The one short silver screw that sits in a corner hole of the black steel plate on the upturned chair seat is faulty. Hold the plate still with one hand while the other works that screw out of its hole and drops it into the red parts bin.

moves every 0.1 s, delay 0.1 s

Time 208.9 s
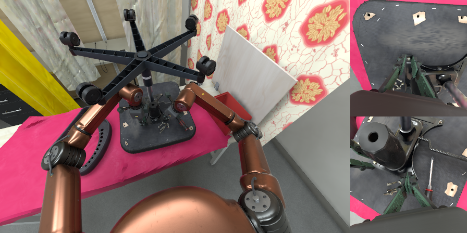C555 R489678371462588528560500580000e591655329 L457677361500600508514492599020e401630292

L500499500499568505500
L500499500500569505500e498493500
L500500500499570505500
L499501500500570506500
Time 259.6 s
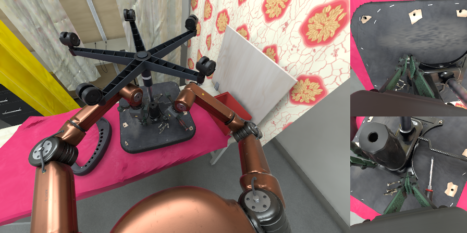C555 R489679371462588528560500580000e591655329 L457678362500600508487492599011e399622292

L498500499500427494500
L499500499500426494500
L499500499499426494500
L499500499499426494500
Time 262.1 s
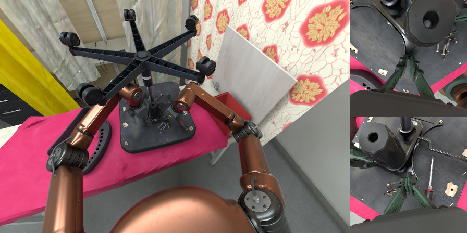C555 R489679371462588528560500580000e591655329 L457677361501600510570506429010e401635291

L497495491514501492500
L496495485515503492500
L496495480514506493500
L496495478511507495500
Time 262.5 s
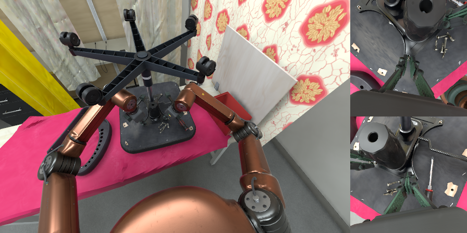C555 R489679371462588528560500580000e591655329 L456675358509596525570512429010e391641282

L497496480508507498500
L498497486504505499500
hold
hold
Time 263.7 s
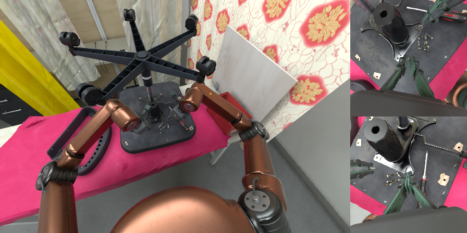C556 R501672365461588529559500581000e602652326 L471670351512587548557533425011e394649281

R564492476501498501500 L570483500520510505500e546517521
R565493475501498501500 L570483502517511504500e545508522
R565494475500498501500 L571484506515511502500e543500522
R565493476500498501500 L571484510513512500500
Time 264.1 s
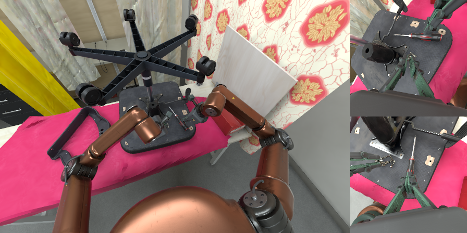C556 R522670357459587529558500582000e623649312 L494665351515576563546551427011e409653288

R565492477500499501500e557486441 L570486512511512499500
R566490479501501501500e552488437 L570486514510512499500
R565486481501505502500e544492436 L570486514509512499500
R565482484501508502500e536498438 L570487514509512499500
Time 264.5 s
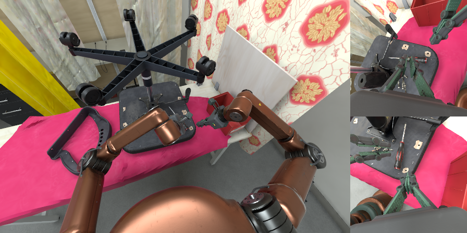C556 R543667350458585530558500581000e641645292 L517660356524569569537559428011e423651294

R565478487501512503500 L570489515508513499500
R565476488501514503500 L570492515507513499500
R565479486501515503500 L570495516506513500500
R565484482501515502500 L570498516505512500500e546489507
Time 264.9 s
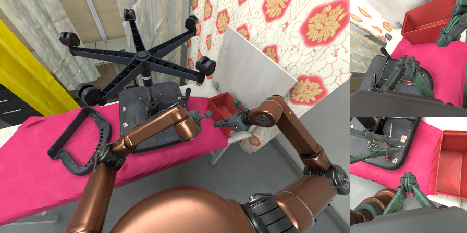C556 R564659346459583537569502572000e649648272 L541657361534563570527565429011e438647298

R561496475501514502500 L570500516504512500500e547488505
R556506470501512502530 L570501515504512500500e548487503
R547514468501510501500 L569501515503512499500e549487501
R538515470501508501500 L567501515503512499500
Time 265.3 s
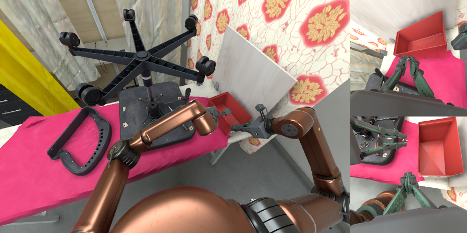C556 R583660337462581544578503562003e649658251 L564657366542561567517568429011e455643300

R529514476500506500500 L560501514503511499500
R521511482500505500500 L551501513503509500500
R513507489500503500500 L539501510503507500500e530484497
L529500507502505499500e520481500
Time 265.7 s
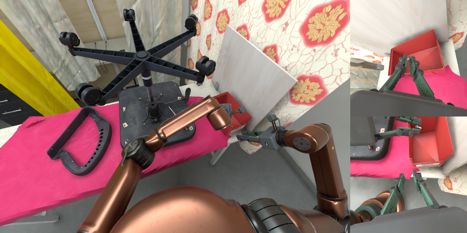C556 R591663330464581547582503557030e647664238 L583658370549559564508570429011e470638298

L517500505501503499500e510484501
hold
hold
hold
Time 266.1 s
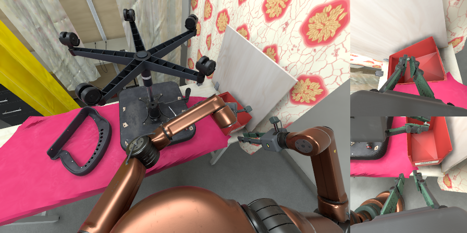C556 R592664329464581547582503557030e647664237 L587658371551558563507571429011e472634298

hold
hold
hold
L498499500
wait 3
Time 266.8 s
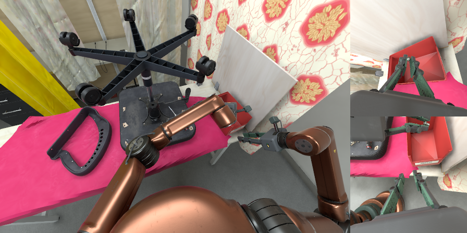C556 R592664329464581547582503557030e647664237 L587658371551558563507570429011e472634299

hold
L500504500497500502500
L500508499494500505500
L501513499492501507500e515484498
L501514499491500508500e517479498
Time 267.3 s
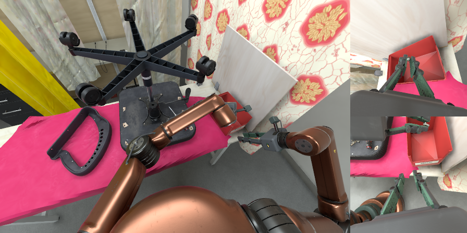C556 R592664329464581547582503557030e647664237 L587659371550562561505568427011e475631298

L500513500492500507500e517480498
L499510500493500506500
L499506500
R500499499 L500503499497500502520
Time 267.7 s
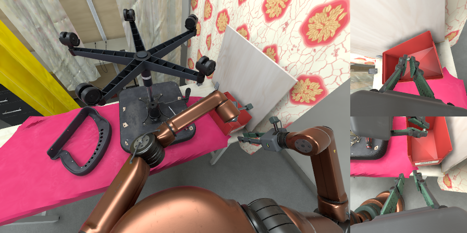C556 R592664329464581547582503557030e646664237 L587664371544571555500561421011e480626297

L500500499499500500500
hold
hold
hold
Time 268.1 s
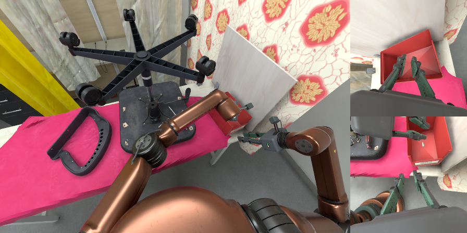C556 R592664329464581547582503557030e646664237 L587664371544572554499560420028e480626297

hold
hold
hold
L499494500503500498500
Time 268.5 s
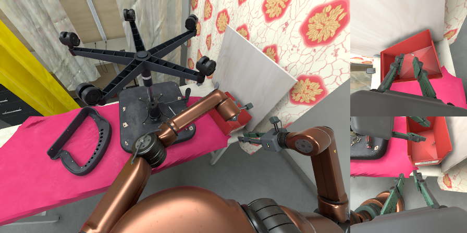C556 R592664329464581547582503557030e647664237 L587664371544572554499560420031e480626297

L499487499507500495500
L497476493511500492500
L496468483512500490500
L493464469509500492500
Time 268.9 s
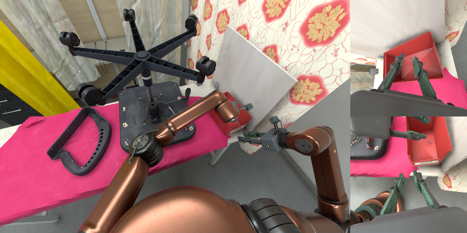C556 R592664329464581547582503557030e646664237 L587660370548565559503566425031e473628299

L491464458505500495500
L490467454
L491472457
L493478465
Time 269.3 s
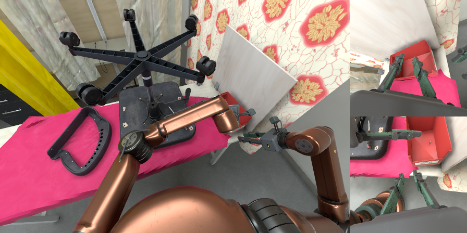C556 R592664329464581547582503557030e647664237 L584648357552557563507571430031e465627302

L495484474
L497490484
hold
hold
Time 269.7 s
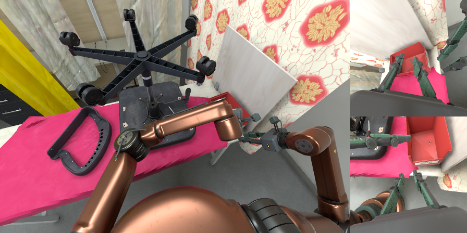C556 R592664329464581547582503557030e647664237 L582643349552558563507571430031e463626302

hold
hold
hold
hold
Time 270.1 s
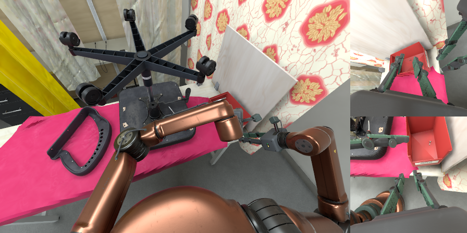C556 R592664329464581547582503557030e647664237 L582643349551558563507570429031e463625302

L500499499
hold
hold
hold
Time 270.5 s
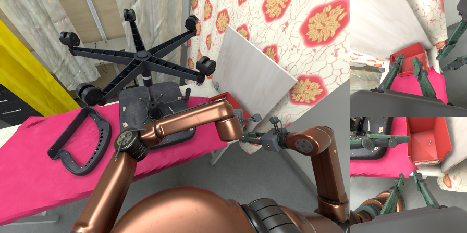C556 R592664329464581547582503557030e647664237 L582643349551558563507570429031e464625302

done
